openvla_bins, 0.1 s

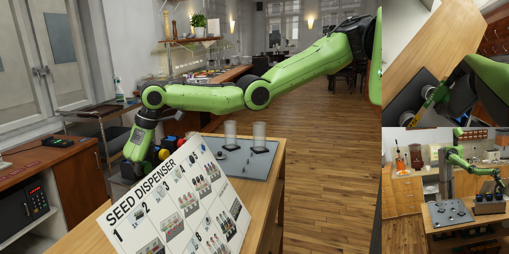R -135 117 797, 0 65 76, -47 67 -57, 20, tips 15 22 124, 15 69 125, 7 45 63, -10 43 56. Base. Camera 519, -8 -95 -30

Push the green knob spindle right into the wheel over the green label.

127 128 129 128 128 128 13 128 128 128 128 128 128 128 128 128 128 128 128 128 128 128
